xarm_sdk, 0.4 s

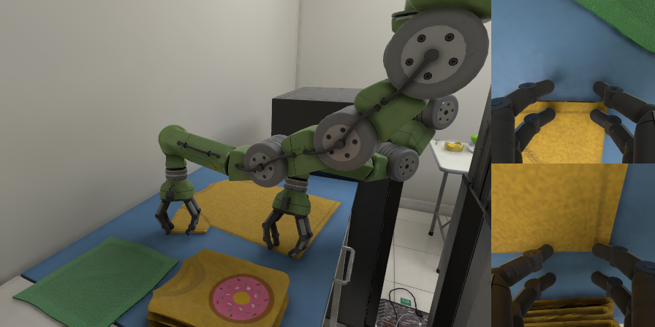R 342 102 27, 5 34 -94, -99 14 0, 42, tips 18 -29 147, 18 29 147, -18 29 147, -18 -29 147. L 649 138 23, -5 13 -99, 92 40 0, 42, tips 18 29 147, 18 -29 147, -18 -29 147, -18 29 147. Base. Camera 161 702 488, 41 -84 -35, -90 -43 -1
right.set_servo_cartesian([342.4, 102.1, 27.0, 180.0, 20.0, -98.1])
right.set_gripper_position(282)
right.move_thumb(18.4, -28.9, 146.8)
right.move_index(18.4, 29.0, 146.7)
right.move_middle(-18.4, 29.0, 146.7)
right.move_ring(-18.4, -29.0, 146.7)
left.set_servo_cartesian([648.7, 137.7, 22.8, 179.8, -8.1, 113.6])
left.set_gripper_position(281)
left.move_thumb(18.4, 29.0, 146.9)
left.move_index(18.4, -28.7, 146.7)
left.move_middle(-18.4, -28.7, 146.7)
left.move_ring(-18.4, 28.7, 146.7)
base.move(0.0, 0.0, 0.0)

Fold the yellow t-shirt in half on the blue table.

right.set_servo_cartesian([342.5, 101.9, 25.0, 179.8, 20.0, -97.9])
right.set_gripper_position(280)
right.move_thumb(18.4, -28.7, 146.8)
right.move_index(18.4, 28.8, 146.7)
right.move_middle(-18.4, 28.8, 146.7)
right.move_ring(-18.4, -28.8, 146.7)
left.set_servo_cartesian([649.2, 137.9, 22.2, 179.8, -8.1, 113.6])
left.set_gripper_position(282)
left.move_thumb(18.4, 29.1, 146.9)
base.move(0.0, -0.1, 0.0)
